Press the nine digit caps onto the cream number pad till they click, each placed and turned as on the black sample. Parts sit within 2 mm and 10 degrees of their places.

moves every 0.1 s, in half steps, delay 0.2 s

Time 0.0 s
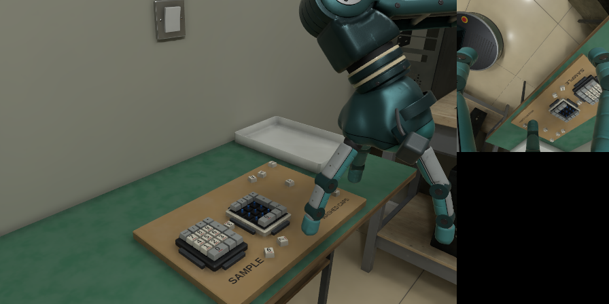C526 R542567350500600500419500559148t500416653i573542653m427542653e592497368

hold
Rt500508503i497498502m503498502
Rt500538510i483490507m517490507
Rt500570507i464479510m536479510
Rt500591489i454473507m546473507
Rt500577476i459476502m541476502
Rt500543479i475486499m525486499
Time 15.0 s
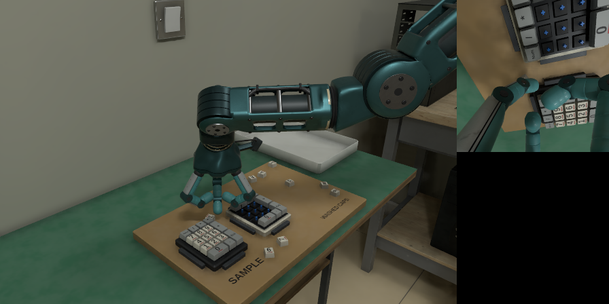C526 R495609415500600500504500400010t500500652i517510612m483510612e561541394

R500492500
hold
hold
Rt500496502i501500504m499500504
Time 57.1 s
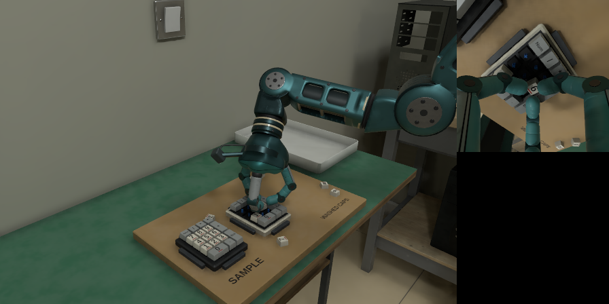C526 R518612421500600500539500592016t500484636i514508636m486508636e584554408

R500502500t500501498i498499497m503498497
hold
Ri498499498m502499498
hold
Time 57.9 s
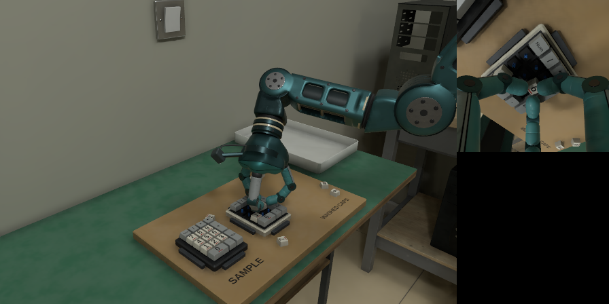C526 R518612421500600500539500592015t500484636i513508636m486508636e584554408

R500500500500486500500
R500500500500486500500
R500500500500488500500i498499499m502499499
R500500500500492500500t500501500i499500500m501500500
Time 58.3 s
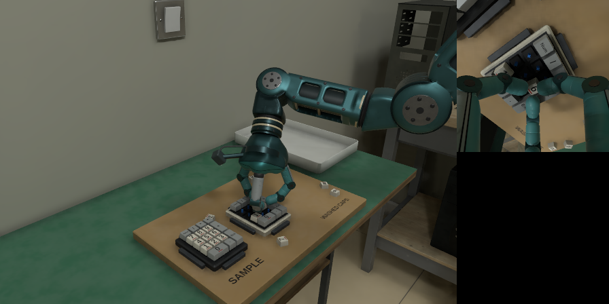C526 R518612421500600500530500595015t500484636i513508636m486508636e582553408

Rt500499500i501500500m499500500
Rt500498500i501501500m499501500
hold
Ri501501500
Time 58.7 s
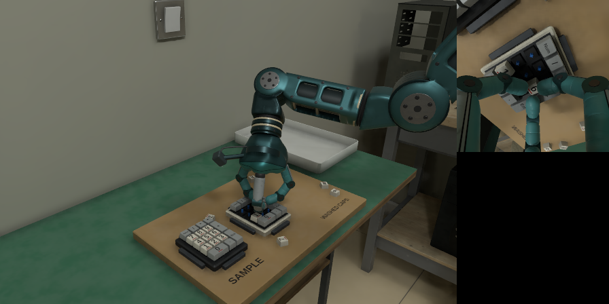C526 R518612421500600500525500597015t500484636i513508636m486508636e581552409

hold
R500498500
R500494500
R500492502i501501500
R500494502m499500500
hold
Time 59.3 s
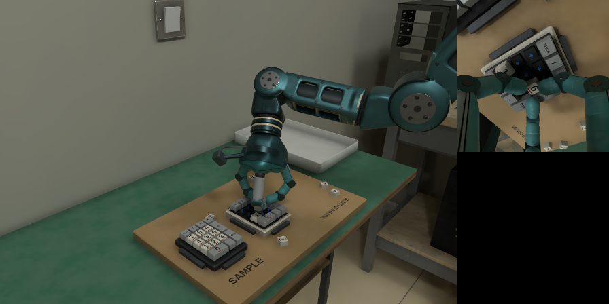C526 R518612421500600500525500597018t500482636i514508636m485509636e581552409

hold
Rt500502500i498499500m502499500
Rt500505500i496498500m504498500
Rm504498500
Rt500504500i496498500m504498500
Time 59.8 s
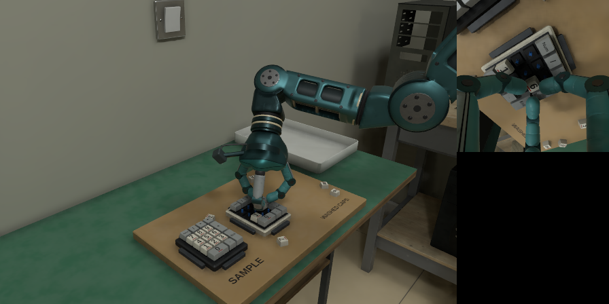C526 R518611421500600500525500597018t500483636i515509636m485509636e581552409

Rt500504500i496498500m504498500
Rt500501499i498499498m503498498
Rt500507495i490494492m511494492
Rt500501500i498499500m502499499
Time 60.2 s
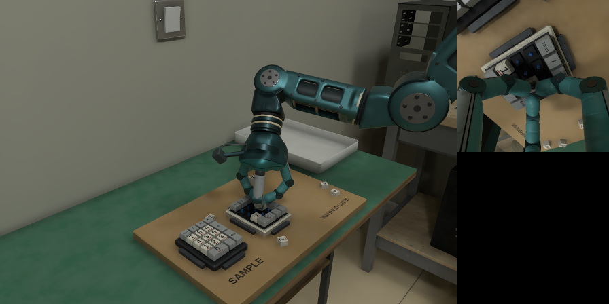C526 R518611421500600500525500597007t500489636i511506636m490506636e581552409

Rt500506497i493496496m507496495
Rt500499502i501501503m498501502
R500502500m498501502
R500508500
R500514500
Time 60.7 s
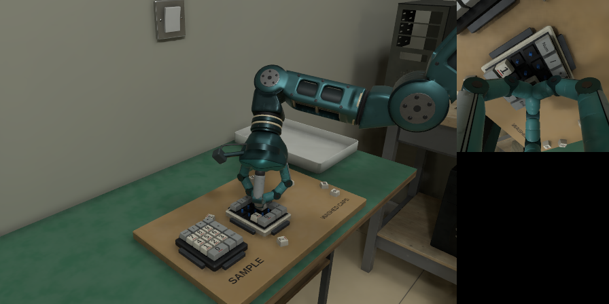C526 R518611421500600500525500597000t500492635i507504634m493504635e581552409

R500518500
R500522500
hold
Rt500499502i501501502m500500502
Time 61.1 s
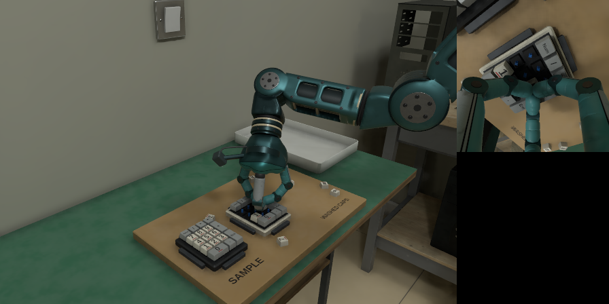C526 R518613421499600500525500597002t500491635i508505635m492505635e581552409

R500506500t500501500i498499499m502499499
R500494500t500502499i496498498m503498498
R500486498500500498500t500499500i500500499m500500499
R500482498t500492501i507504501m494504501
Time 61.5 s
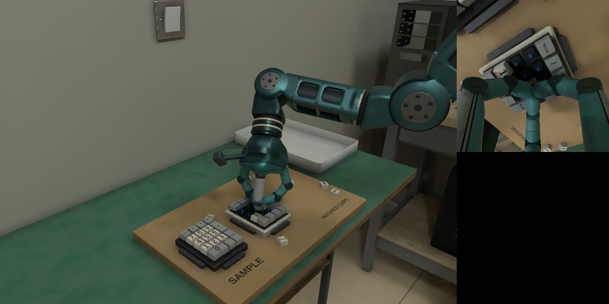C526 R518613421499600500525500597002t500491635i508504635m492505635e581552409

Rt500488502i511506502m490506502
Rt500490501i510506502m490506502
hold
R498500502t500498500
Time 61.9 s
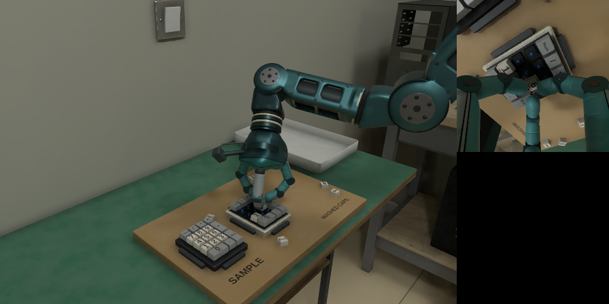C526 R518610421500600500525500597018t500482637i515508636m485509636e581552409

hold
hold
R501496508500508500500
R502494518500518500500
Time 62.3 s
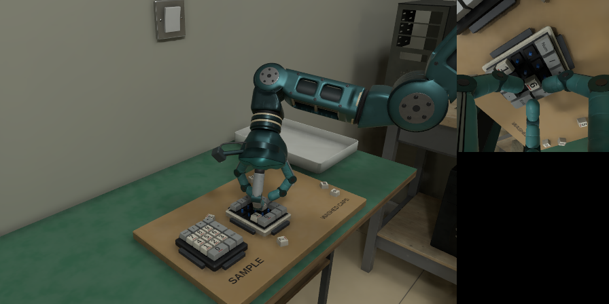C526 R517610421500600500525500597027t500478637i519511637m481511637e581552409

R502496538500534500500
R504498554500550500500
R504500572500566500500
R507500580500574500500
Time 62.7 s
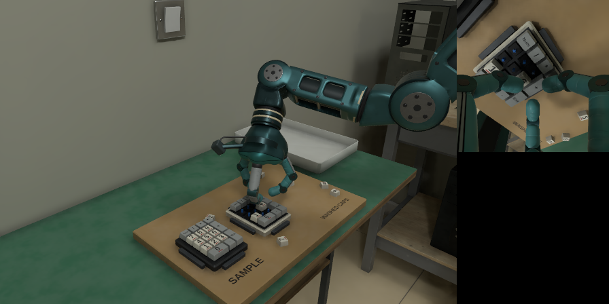C526 R518610426500600500541500591027t500478637i519511637m481511637e582552410

R507500584502578500500
R507500584502578500500
R505500582502578500500
R505500582502576500500
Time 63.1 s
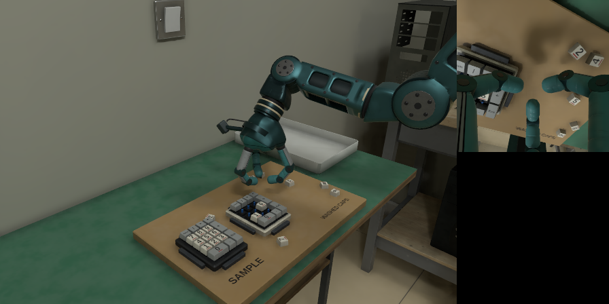C526 R519609443501600500582500558027t500478637i519511637m481511637e586553414

R504502574502570502500
R503504564502560502500
R503504546502544500500
R501504528502526500500
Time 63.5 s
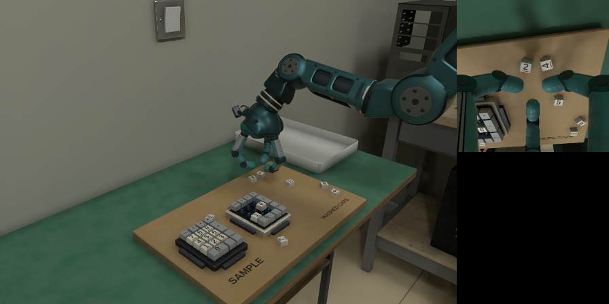C526 R520610459500600499600500509027t500478637i519511637m481511637e587552417

R501506512502512500500
R500504504
R500502500
hold
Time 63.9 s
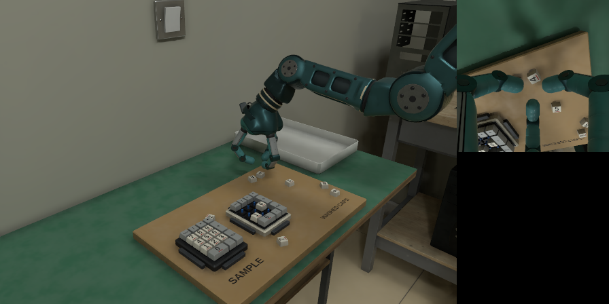C526 R520611464500600500600500492027t500478637i519511637m481511637e587552419

hold
R502514498
R502528498
R502532498
R500526500t500501500i499500500m501500500
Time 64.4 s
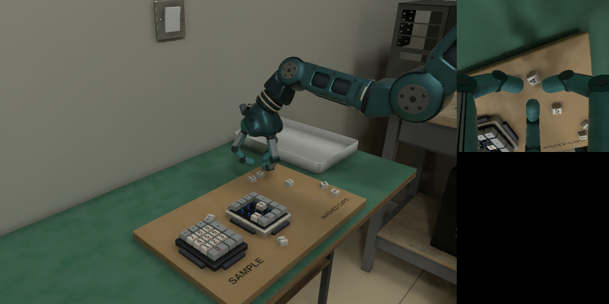C526 R520613464500600500600500492027t500478637i519511637m481511637e587552419

R500518500m502499500
R500512500t500501500
R500506500
hold
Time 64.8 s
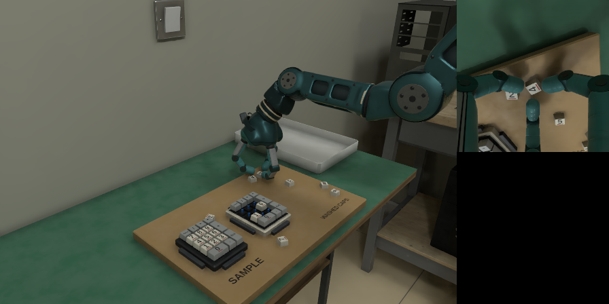C526 R520618464500600500600500492026t500479637i518511637m482511637e587552419

hold
Rt500503500i497498500m503498500
Rt500505500i495497500m505497500
hold
Rt500504500i495497500m505497500
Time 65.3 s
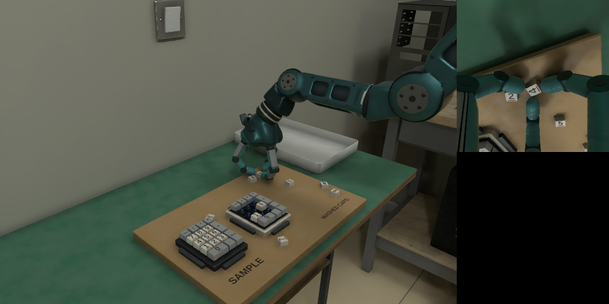C526 R520618464500600500600500492021t500481637i517510637m484509637e587552419

Rt500499500i498499500m501500500
Rt500502497i495497496m505497496
Rt500503497
Rt500504498m506497496
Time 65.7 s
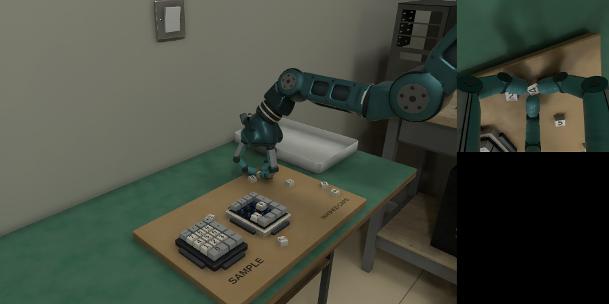C526 R521618464500600500600500492015t500483637i514508638m487508638e587552419

Ri494497496m506496496
Rt500505498m507496495
Ri493496496m508495495
R500500500t500506497i492495495m508495494
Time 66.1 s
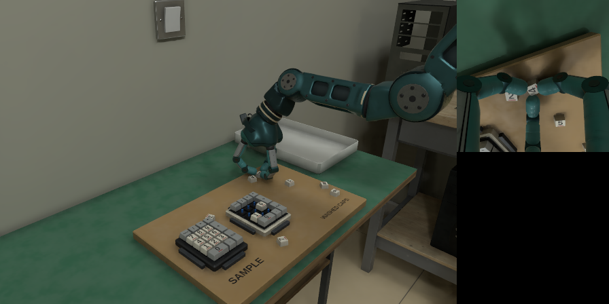C526 R520618464500600500600500492015t500483636i513508637m487508637e587552419

R500492500m509494493
R500482498t500507496i491495494m510494493
R498468498500492502500i490494493m511493492
R495458494502482504500t500508495
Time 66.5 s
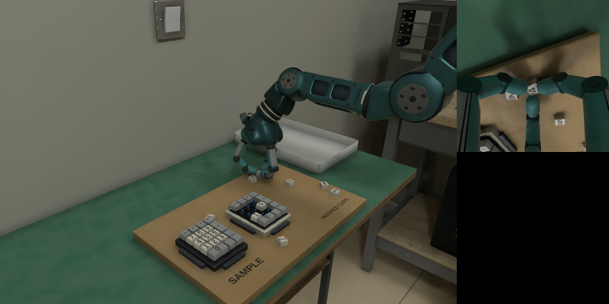C526 R520617464500600500600500492015t500484637i513508637m487508637e587552419

R491458491505462506500i489493492m512493491
R486466485509444507500t500509494i488493491m512492490
R480476484513430511500m513492489
R478484480515422512500
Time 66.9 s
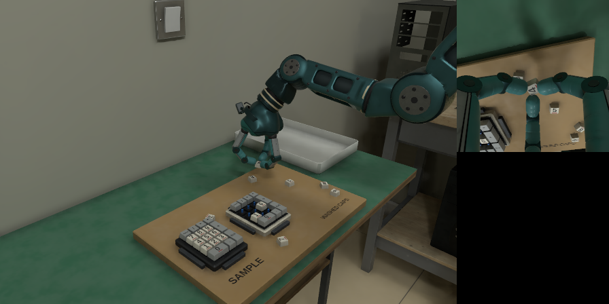C526 R519609462497600503599503511015t500484637i513508637m487508637e587552418

R475490479517416510500
R475494479519416510500
R475496479523416508500
R475496477525416507500
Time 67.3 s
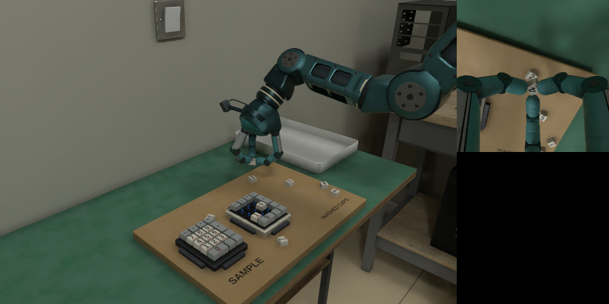C526 R515606459487599509582505556015t500484637i513508637m487508637e586551420

R475498477527418505500
R475498477528418503500
R477500474530418501500
R479498472530420499500
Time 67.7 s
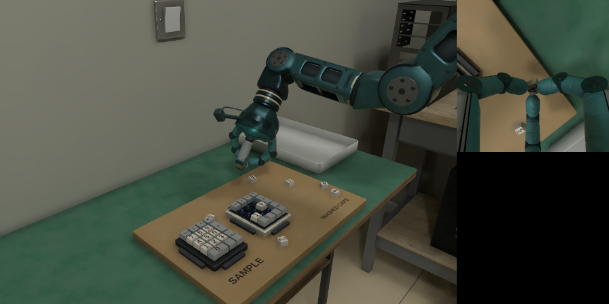C526 R509606454473595516530492595015t500484637i513508637m487508637e582549420

R479498470532420496500
R480500468532420494500
R482500468534420494500
R484498468533420492500i488492491m513491489
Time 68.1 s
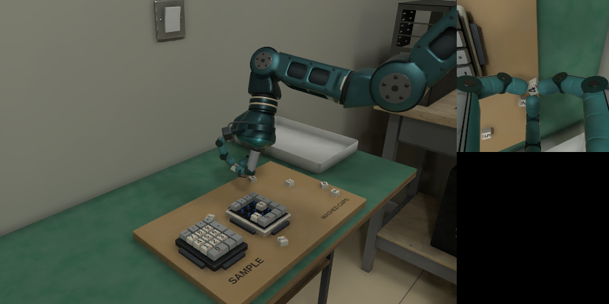C526 R504605448464592519474471592015t500484637i513508637m487508637e577547418

R486498465533420490500
R486498465533420488500
R490500463533420486500i488492491m513491489
R494500460532420484500i488492491m513491489
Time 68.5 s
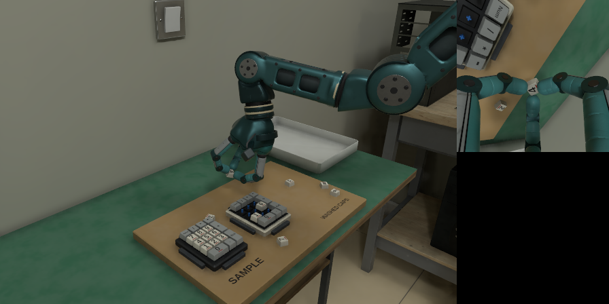C526 R501605442459589518428456554015t500484637i513508637m487508637e572546413

R500502460530422481500i488492491m513491489
R504500459528422479500i488492491m513491489
R508500459523422475500i488492491m513491489
R511500458519420472500i488492491m513491489
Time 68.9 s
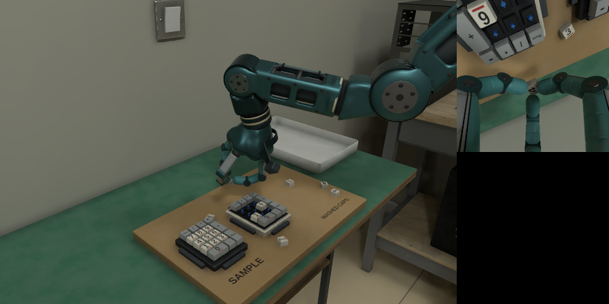C526 R500605434460591514408460497015t500484637i513508637m487508637e570546406

R517502458517420468500m513491488
R521504457512420466500m513491488
R523506457508420467500m513491488
R524508459506422467500m513490488
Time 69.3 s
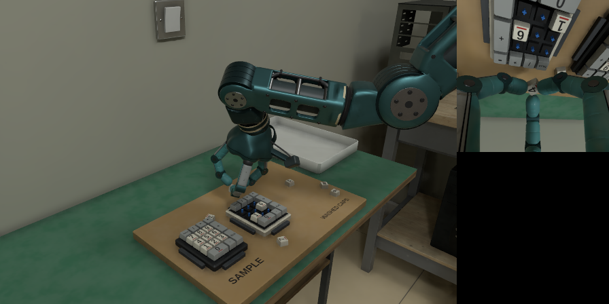C526 R503605425473596507420482442015t500484637i513508637m487508637e570547400

R522510463503428470500m513490488
R519510470499438476500m513490488
R514510478498454484500m513490488
R509510487499472490500m513490488
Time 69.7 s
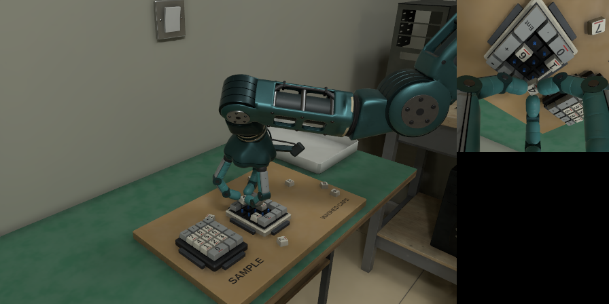C526 R509607417493600501459498409015t500484637i513508637m487508637e571548395

R503508494500486496500m513490488
Rm513490488
R500502500m513490488
Rm513490488
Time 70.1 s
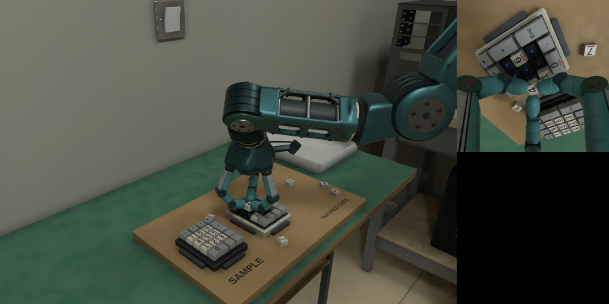C526 R510609414500600500476500403015t500484637i513508637m487508637e572549393

Rm513490488
Ri488492490m513490488
Rt500508495i490493492m512491489
R500504500500500498500t500506497i492494494m509492492
R502510502t500505497i494495495m508493493
R500514502t500504498i495496497m507494494
R502514500i496496497m506494494
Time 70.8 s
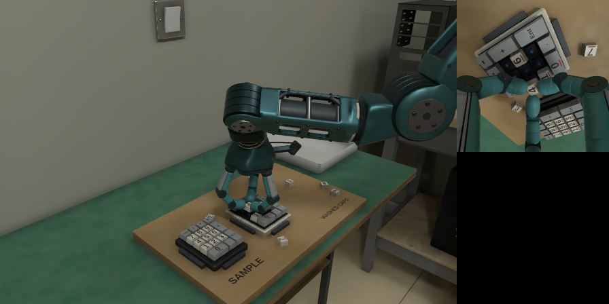C526 R510609414500600500476500403015t500484637i513508637m487508637e572549393

R500510498t500503498i497497497m505495495
Rt500502499i498498498m504496496
R500502500t500501500i499499500m501499499
Rt500499500i501500500m499500500
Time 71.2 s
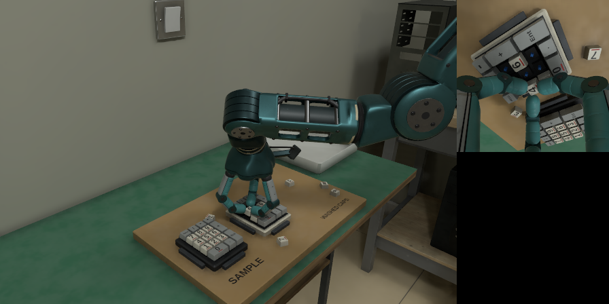C526 R511612414500600500476500403015t500484637i513508637m487508637e572549394

Rt500498500i501501500m499501500
Rt500497500i502501500m498501500
Rt500499500
hold
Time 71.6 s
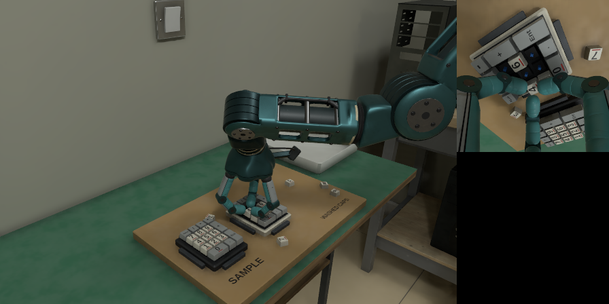C526 R511612414500600500476500403016t500483637i514508637m486508637e572549394

hold
R500496500i501501500
R500492498t500504500i497498500m503498500
Rt500506500i495497500m505497500
hold
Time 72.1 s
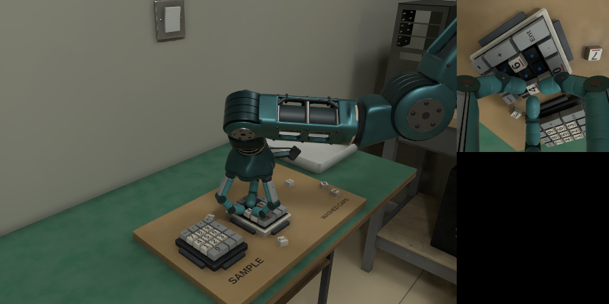C526 R511612414500600500476500403019t500482637i515509637m485509637e572549394

Rt500505499i496498499m504498499
Rt500502498i496498497m504498497
Rt500507495i490494492m511494492
Rt500501500i498499499m502499499
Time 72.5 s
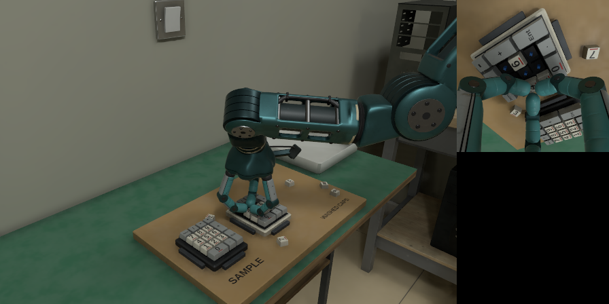C526 R511611414500600500476500403008t500487637i511506637m489506637e572549393

R500508500t500505498i494496496m506496496
R500516500t500499502i502501503m498501502
R500520500i502501502
R500520500
